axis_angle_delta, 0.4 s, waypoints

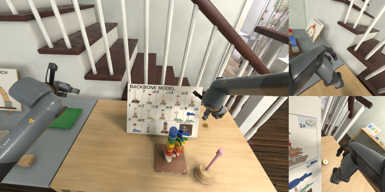R 616 -333 897, 9 4 -100, 46 -89 1, 24, tips 17 19 107, 26 74 109, 6 43 75, -13 40 66. L 583 354 1084, 66 -39 -64, -42 -90 11, 26, tips 17 -17 108, 27 -76 110, 6 -44 75, -13 -41 66. Base. Head 3 39. Camera 136 4 1423, 77 4 -63, 5 -100 0

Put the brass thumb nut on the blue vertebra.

right position: 2.1 -2.3 -4.7; rotation: -0.09 0.09 0.99 25.5; gripper: 2.4; thumb: 0.0 0.0 0.0; index: 0.0 0.0 0.0; middle: 0.0 0.0 0.0; ring: 0.0 0.0 0.0
left position: 0.0 0.0 0.0; gripper: 2.7; thumb: 0.0 0.0 0.0; index: 0.0 0.0 0.0; middle: 0.0 0.0 0.0; ring: 0.0 0.0 0.0
base: 0.0 0.0 0.0
